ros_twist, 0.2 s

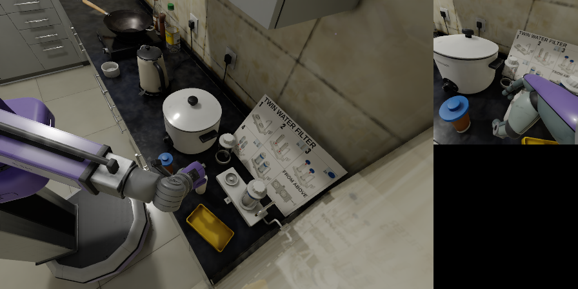R 554 -174 158, -12 41 -90, 96 28 0, 55, tips 15 13 122, 24 83 123, 6 83 122, -9 31 78, -18 32 71. Base. Camera 474 -479 812, 28 49 -83, 93 -35 12

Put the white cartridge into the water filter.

twist: {linear: {x: 0.091, y: -0.039, z: 0.018}, angular: {x: -0.61, y: -0.19, z: 0.11}}
gripper: {position: 0.056}
thumb: {thumb_x: 0.000, thumb_y: 0.000, thumb_z: 0.000}
index: {index_x: 0.000, index_y: 0.000, index_z: 0.000}
middle: {middle_x: 0.000, middle_y: 0.000, middle_z: 0.000}
ring: {ring_x: 0.000, ring_y: 0.000, ring_z: 0.000}
little: {little_x: 0.000, little_y: 0.000, little_z: 0.000}
cmd_vel: {linear: {x: 0.000, y: 0.000}, angular: {z: 0.00}}
